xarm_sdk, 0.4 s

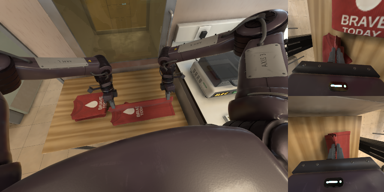R 395 -258 78, -40 -4 -92, -92 7 40, 4. L 425 104 78, -39 3 -92, 92 -7 -40, 5. Base. Camera 122 -18 643, 50 -13 -86, -26 -97 0
right.set_servo_cartesian([395.5, -258.0, 77.9, 156.6, -3.6, -92.9])
right.set_gripper_position(34)
left.set_servo_cartesian([425.4, 104.2, 78.0, -156.7, 0.1, 85.5])
left.set_gripper_position(37)
base.move(0.0, 0.0, 0.0)

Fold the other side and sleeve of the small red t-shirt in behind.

right.set_servo_cartesian([412.7, -259.5, 67.6, 153.9, -3.5, -92.7])
right.set_gripper_position(51)
left.set_servo_cartesian([442.7, 102.9, 67.6, -154.1, -0.1, 85.4])
left.set_gripper_position(50)
